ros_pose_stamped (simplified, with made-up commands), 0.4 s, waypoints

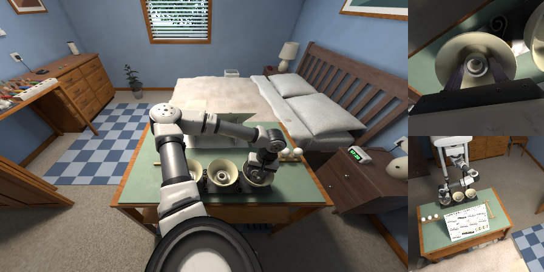R 566 -238 99, -1 0 -100, 25 97 0, 58. Base. Head 0 45. Camera 251 0 661, 71 0 -71, 0 -100 0
pose: {position: {x: 0.5660, y: -0.2378, z: 0.0992}, orientation: {x: -0.128, y: -0.992, z: 0.001, w: 0.005}}
gripper: {position: 0.0578}
base: {forward: 0.0000, left: 0.0000, turn_left: 0.000}
head: {pan: -0.001, tilt: 0.784}

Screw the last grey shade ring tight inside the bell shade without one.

pose: {position: {x: 0.5658, y: -0.2379, z: 0.0992}, orientation: {x: 0.331, y: -0.944, z: -0.002, w: 0.005}}
base: {forward: -0.0001, left: 0.0000, turn_left: 0.000}
